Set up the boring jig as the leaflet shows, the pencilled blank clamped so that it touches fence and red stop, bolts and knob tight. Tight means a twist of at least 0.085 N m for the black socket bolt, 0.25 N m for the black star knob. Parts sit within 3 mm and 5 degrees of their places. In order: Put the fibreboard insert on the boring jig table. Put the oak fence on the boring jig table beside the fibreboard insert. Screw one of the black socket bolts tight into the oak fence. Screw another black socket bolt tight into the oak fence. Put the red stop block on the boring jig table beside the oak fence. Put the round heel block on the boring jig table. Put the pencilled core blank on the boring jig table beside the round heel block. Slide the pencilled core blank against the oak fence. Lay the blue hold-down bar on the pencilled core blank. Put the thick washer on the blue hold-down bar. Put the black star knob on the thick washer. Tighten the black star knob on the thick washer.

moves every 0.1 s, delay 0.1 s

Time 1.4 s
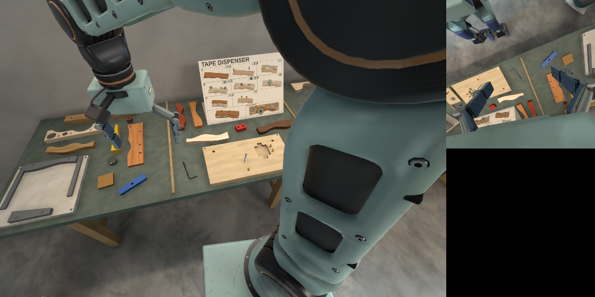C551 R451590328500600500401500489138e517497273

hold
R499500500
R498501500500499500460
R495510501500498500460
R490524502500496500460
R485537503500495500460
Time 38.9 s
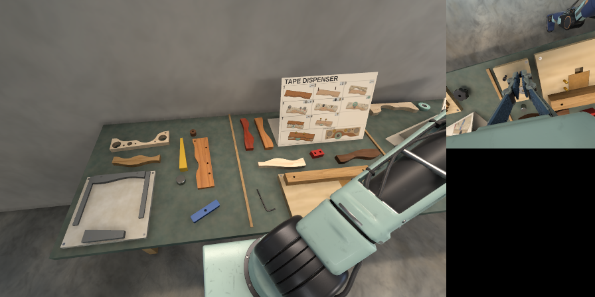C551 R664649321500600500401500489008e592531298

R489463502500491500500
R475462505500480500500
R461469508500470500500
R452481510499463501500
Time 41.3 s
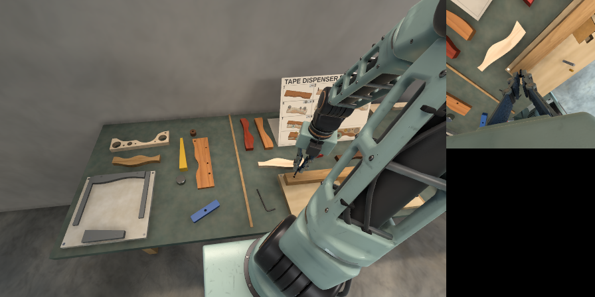C551 R567638341500600500592500461008e551501286

hold
hold
R500501499
R499502499
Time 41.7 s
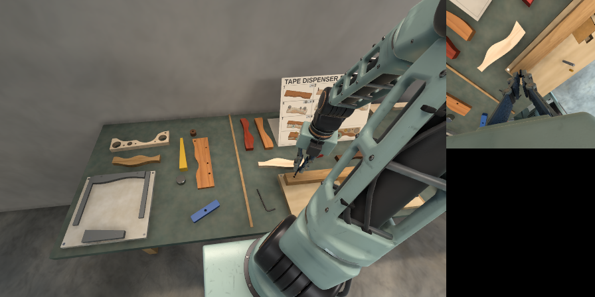C551 R568638341500600500592500461008e551501286

R499503498501499500500e504500498
R499504498e506501498
R500508498e508503501
R500512499e510505505
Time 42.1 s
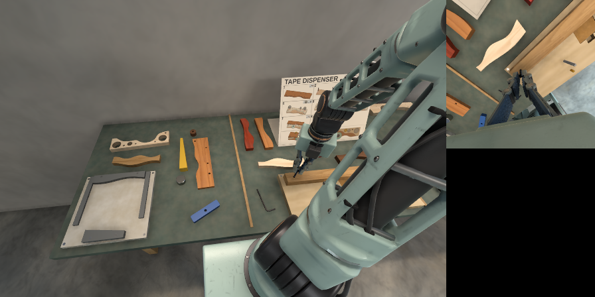C551 R567640340500600501592500462008e553502286

R500515500e513506508
R500516500e515507509
R500515500e513507508
R500511500e510506506
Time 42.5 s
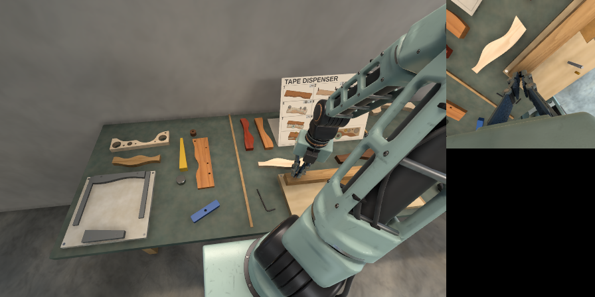C551 R567647340500600501592500462008e559505289

R500506500
R501503500
hold
hold
R501502500500524500500
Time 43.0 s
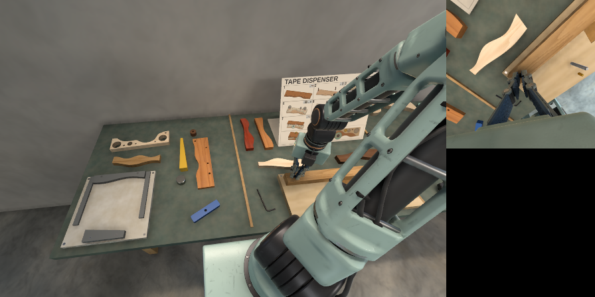C551 R567648340500600501592500462008e561506290

R501502500500548500500
R501502500500558500500
R500502500500558500500
R500502500500558500500
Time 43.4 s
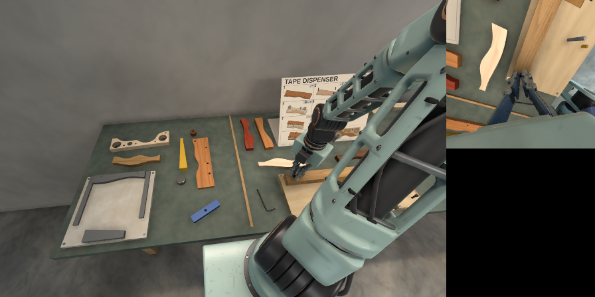C551 R567648340500600501549501413008e556505293

R500502500500557500500
R500502500500557500500
R500502500499558500500
R499502501499559500500
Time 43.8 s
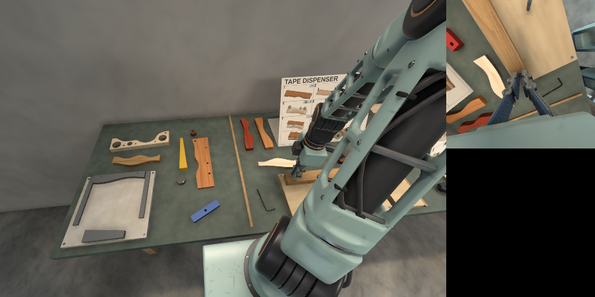C551 R567648340500600500466500406008e550504295

R499502501500558500500
R499502501500558501500
R499502501500557501500
R499502501500557500500
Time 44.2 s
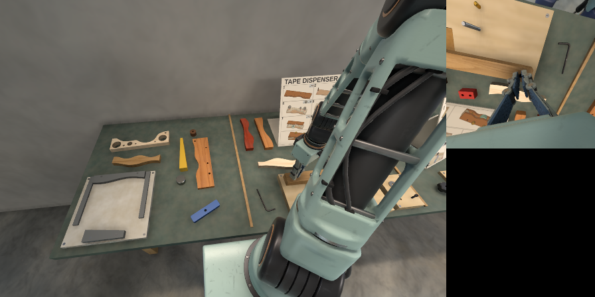C551 R567648340499600500407499464008e546504298

R498502501500558500500
R498502501500558501500
R498502501500558501500
R498502501500558501500
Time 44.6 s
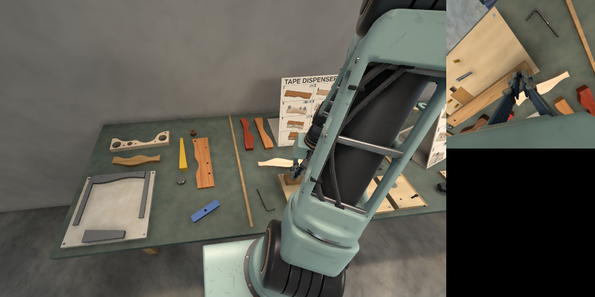C551 R567648340499600500412499547008e541505300

R498502502500558501500
R498502502500557501500
R498502502500558501500
R497502502500558501500
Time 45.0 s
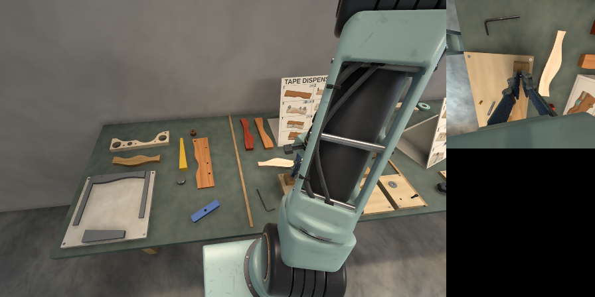C551 R568648340499600501477499597008e536505303

R497502502499558501500
R497502502499557501500e481506511
R497502502500558501500
R497502502500557500500
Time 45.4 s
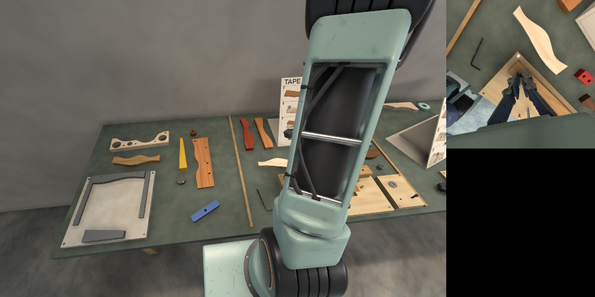C551 R568648340500600501559500580008e528507306

R497502502500557501500
R497502502500557501500
R497502502500558501500
R497502502499558501500
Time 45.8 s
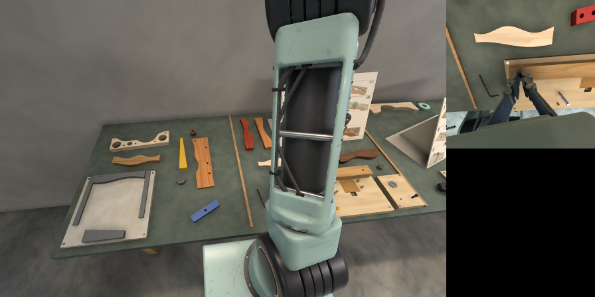C551 R568648340500600501600499509008e521510310

R497502502499559501500
R496503502499558501500
R496503502500555501500
R496503502500547501500e478516513
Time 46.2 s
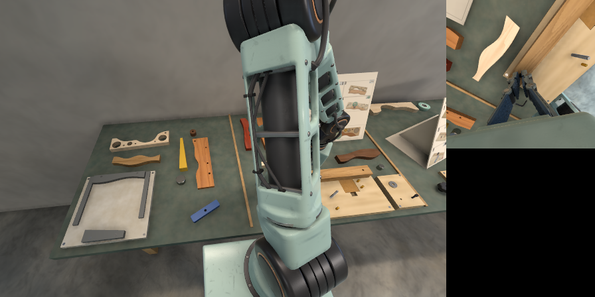C551 R568648340501600501572500430008e511515315

R496503502500535501500e475520515
R496503502500520501500e481516512
hold
R496503502500501501500
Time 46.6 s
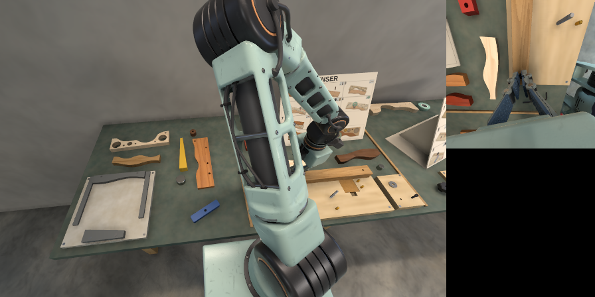C551 R568648340501600501536500407008e504521319

hold
hold
R498502501
R500501500e498505504
hold
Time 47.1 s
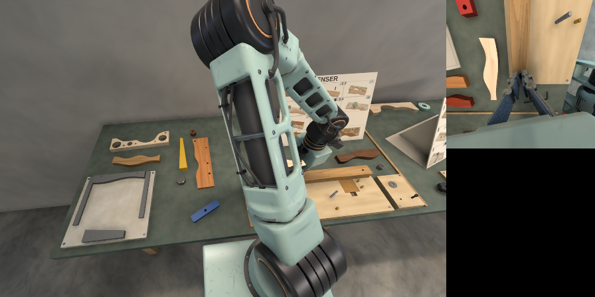C551 R568648340501600501536500407008e504522320

R500501500500500500513
hold
hold
hold
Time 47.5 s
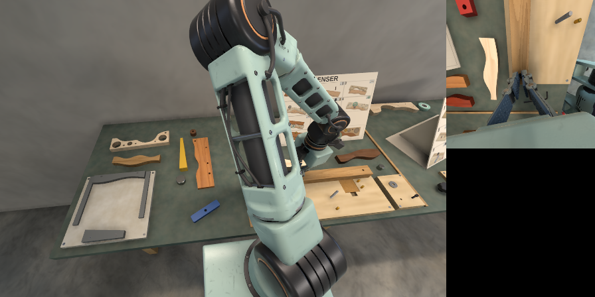C551 R568648340501600501536500407019e503522320

R500500501500496500500
R500500500500477500500
R500500500501456500500
R500500500501446500500
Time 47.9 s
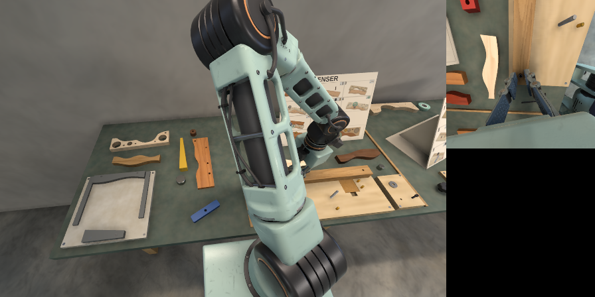C551 R568649340501600500556500417021e507519318

R500499500501444500500
R499500501501444499500
R500500501501445499500
R500500500500445500500
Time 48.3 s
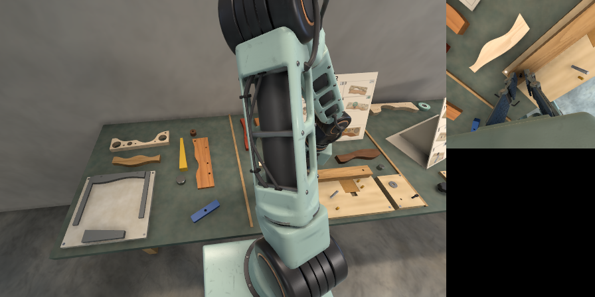C551 R568649340500600501599500487021e516512313

R500499500500445500500
R500500500501444499500
R500500499501445500500
R500500500500444500500
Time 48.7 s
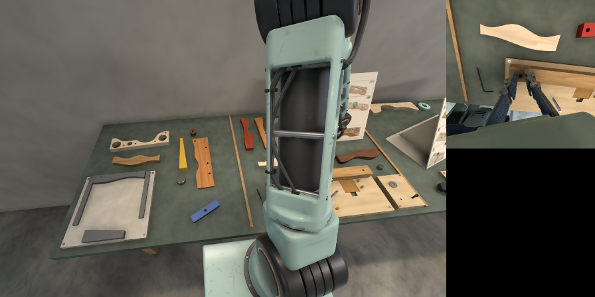C551 R568649340500600501577499564021e525508308

R500499500500444499500
R500499500501445499500
R500500500501444500500
R500500500500445500500
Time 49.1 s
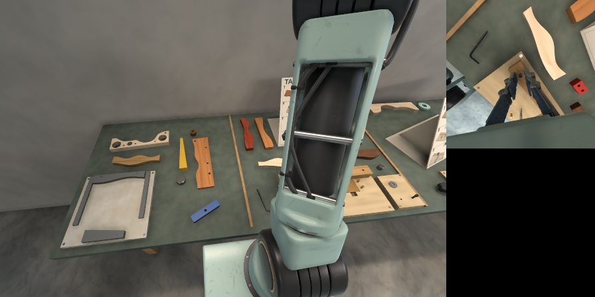C551 R568648340500600501504499600021e532506305

R500500500500445500500
R500500500500444500500
R500500500500445500500
R500500500501444499500
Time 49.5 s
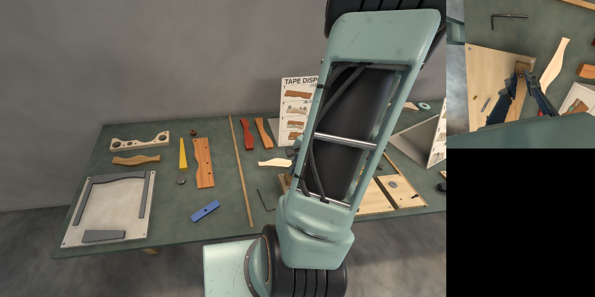C551 R568649340499600500428499570021e538505302

R500500500501445499500
R500500500500444500500
R500500500500444500500
R500500500500445500500
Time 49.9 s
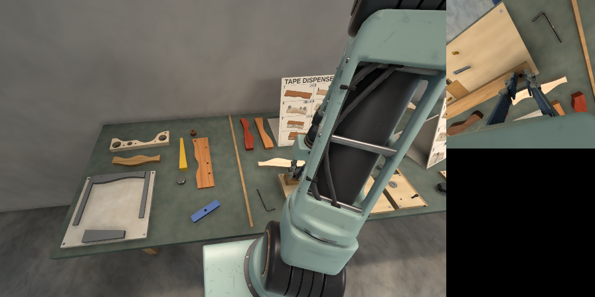C551 R568649340500600500400500494021e543504299

R500500500500444500500
R500500500500445500500
R500500500500444500500
R500500500501445500500
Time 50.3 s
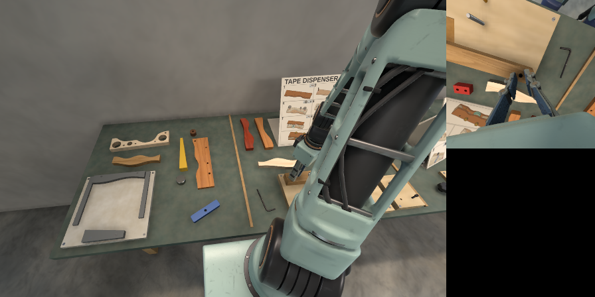C551 R567649340500600500438500422021e548504297

R500500500501445500500
R501500500500445499500
R500500500500444499500
R500500500500444500500
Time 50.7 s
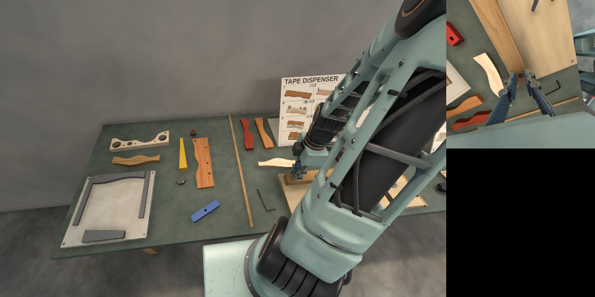C551 R567648340500600500515500401021e552504294

R500500500500444500500
R500500500500444500500
R500501499500446500500e518503493
R501501499500455500500e523505490
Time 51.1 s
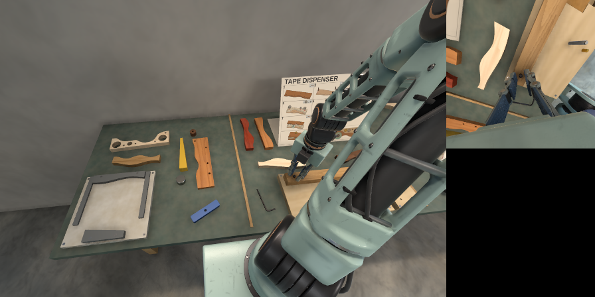C551 R567648340500600501584500445021e559505291

R501500500500466500500e524506489
R500500501500482500500
R500500501500494500500
hold
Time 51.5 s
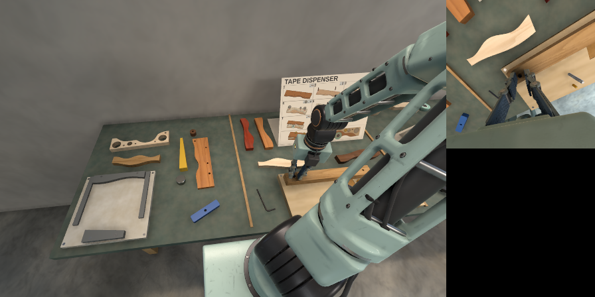C551 R567649340500600501599500484021e565507289

hold
R500500499500501500479
hold
R500500500
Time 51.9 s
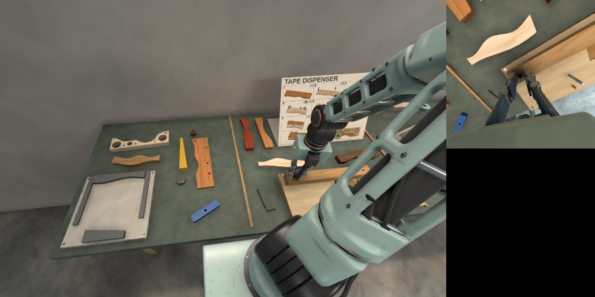C551 R567649340500600501599500484019e565507289

hold
hold
hold
R502500500500504500500
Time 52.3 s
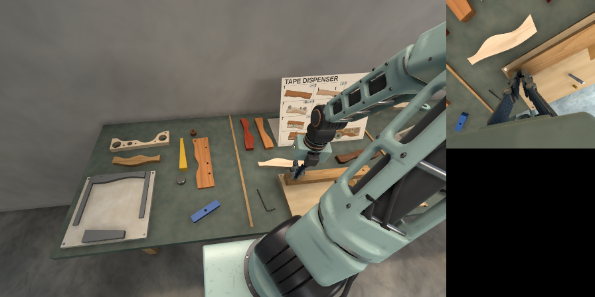C551 R567649340500600501599500484008e565507289

R502500500500523500500e502500499
R502500500500544500500
R501500500500553500500
R501500500500555500500
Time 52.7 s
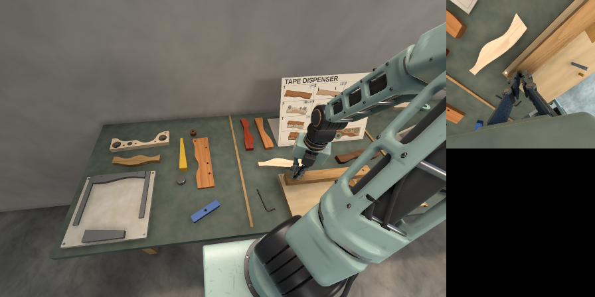C551 R567649340499600501583501444008e563506290

R501500500500556500500
R501500500500556500500
R501500500499556500500
R501500500499555500500
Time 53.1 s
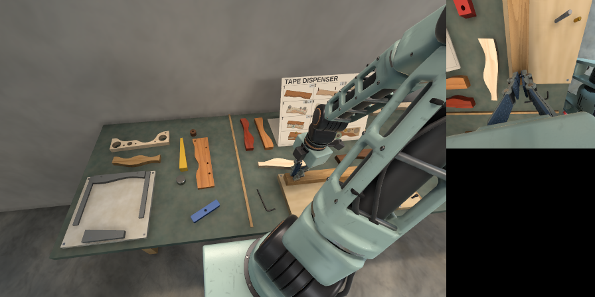C551 R567649340499600501514501401008e557505292

R501500500500555499500
R501500500500555499500
R501500500500555500500
R501500500500554500500
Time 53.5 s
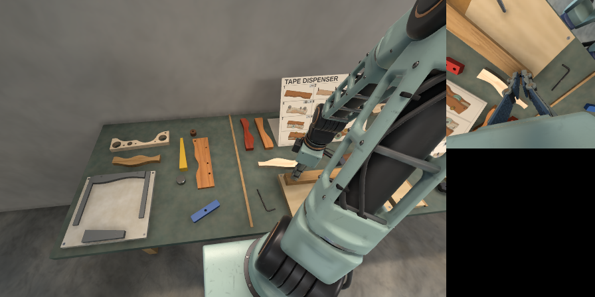C551 R567649340500600501436500423008e552504295

R501500500500555500500
R501500500500555500500
R501499500500555500500
R501499500500555500500
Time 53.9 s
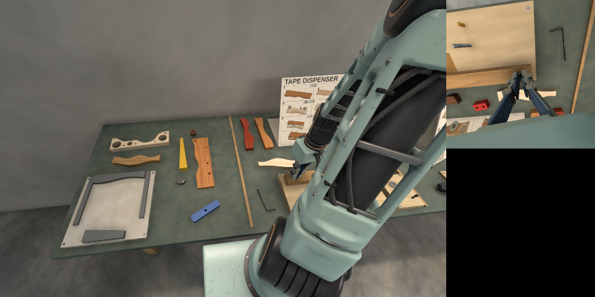C551 R567649340500600501400500495008e547504297

R501499500500555500500
R501499500500555500500
R501500500499555500500
R501500500499555500500
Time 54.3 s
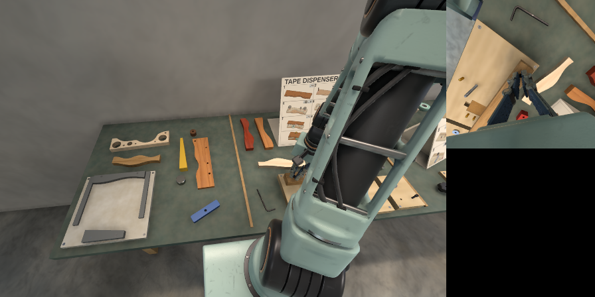C551 R568649340500600501428499570008e542505300

R501500500500556500500
R501500500500555500500
R501500500500555500500
R501500500500556500500
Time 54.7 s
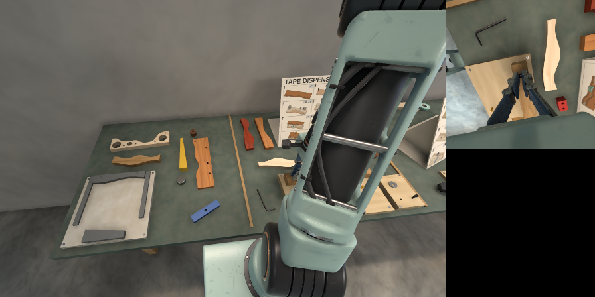C551 R568649340499600500503500600008e537505302

R501500500500556500500
R501500500499554500500
R501500500499555500500
R501500500499555500500
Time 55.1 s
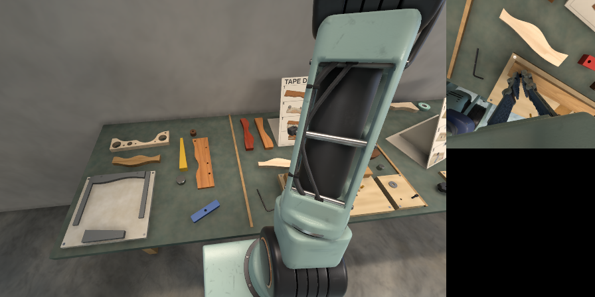C551 R568649340499600501576500565008e531507305

R501500500499555500500
R501500500499555500500
R500500500499555500500
R500500500499555500500e476510513
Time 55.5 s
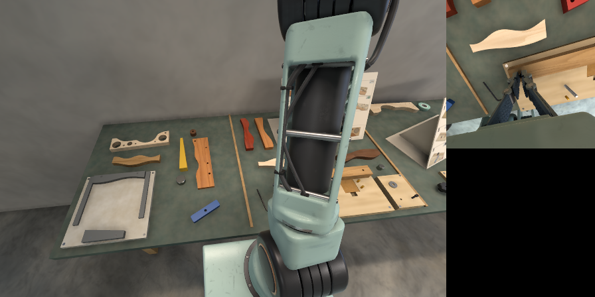C551 R568649340499600501599501488008e524509309

R500500500499555500500
R500500500499554500500
R500500500499545500500e476515513
R500501500499533500500e472519516
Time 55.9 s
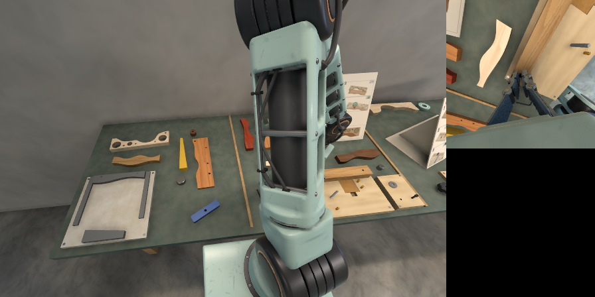C551 R568649340499600501560501420008e514514315

R500500500499518500500
Re491507505
hold
hold
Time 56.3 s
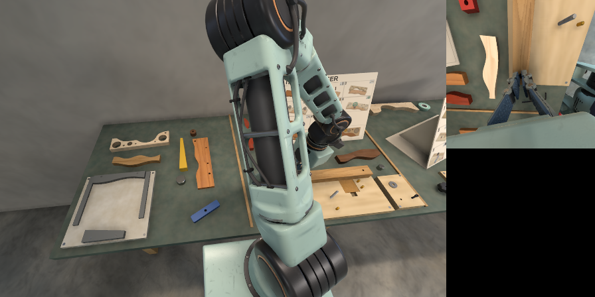C551 R568649340499600500540501408008e508518318

R500500500500500500513
hold
hold
hold
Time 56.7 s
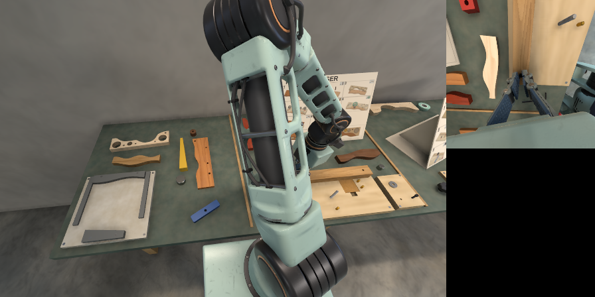C551 R568648340499600500540501408020e509518318

R500501500500496500500
R500500500500476500500
R500500500501454499500
R500500500501444499500
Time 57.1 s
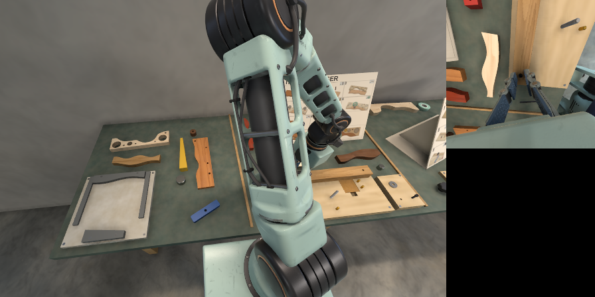C551 R568649340500600500561500421021e512516316

R500500499501442500500
R500500500501442500500
R501500500501442499500
R500500500500443499500
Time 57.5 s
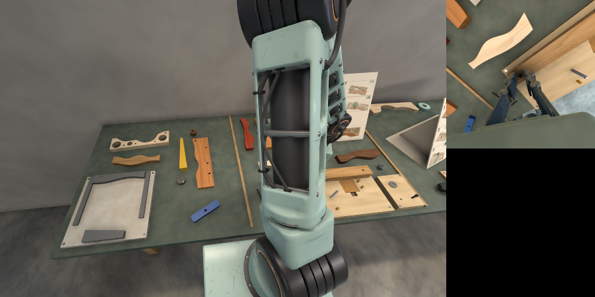C551 R568649340500600501600500495021e521510311

R499500500500443500500
R500499501501443500500
R500499500501442500500
R500500500500443500500
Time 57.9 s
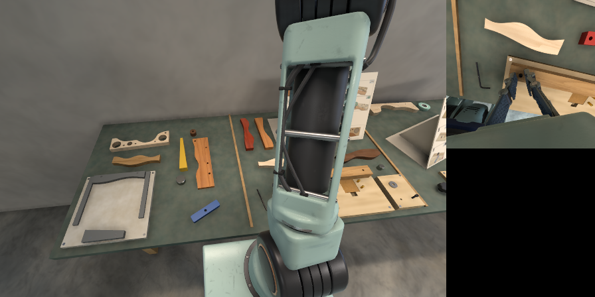C551 R568649340500600501569500572021e529507306

R500500500500443500500
R500500500501442500500
R500500500501442500500
R500500500501443499500
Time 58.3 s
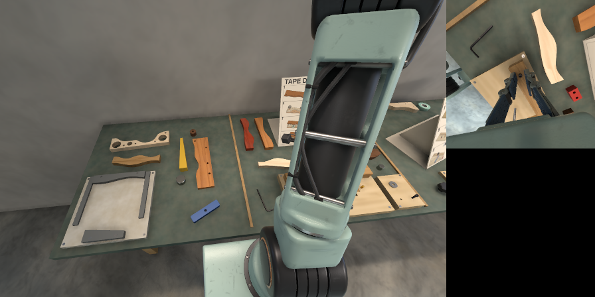C551 R568649340499600501489499599021e535505303

R500500500500442499500
R500500500500443500500
R501500500500443500500
R501500500500443500500
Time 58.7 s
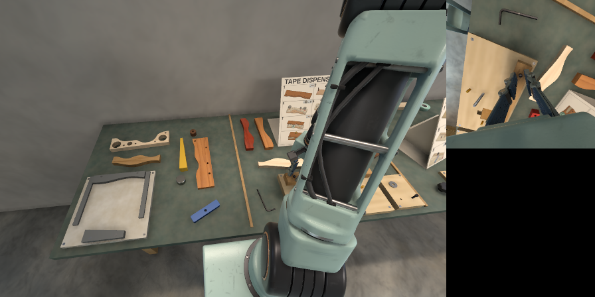C551 R568649340500600501417499557021e541505300

R500500500500443500500
R500500500500444500500
R500500500500442500500
R500500500501442500500
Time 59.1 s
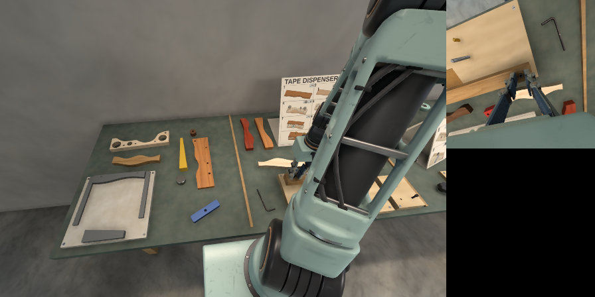C551 R568649340500600500403500474021e546504298

R500500500501443500500
R500500500500443499500
R500500500500442499500
R500500500500442500500
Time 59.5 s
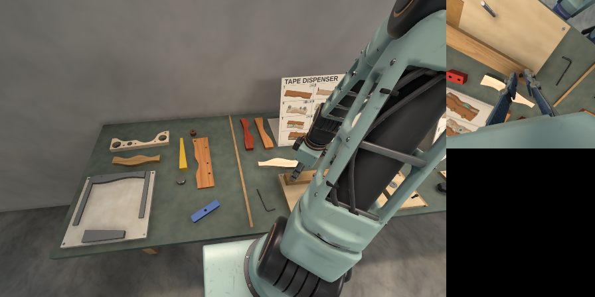C551 R567649340500600501457501410021e551504295

R500500499500444500500
R500500500500453500500
R500500500500466500500
R500500500500482500500
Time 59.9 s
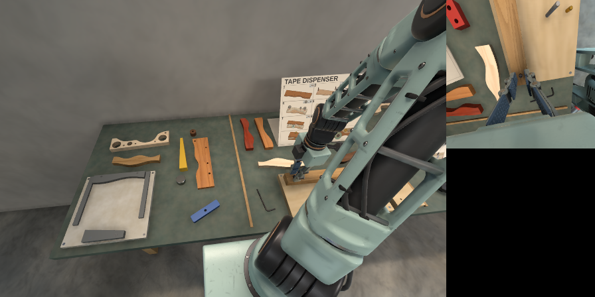C551 R567649340500600501531501405021e556505293

R500500500500494500500
hold
hold
R500500500500500500479
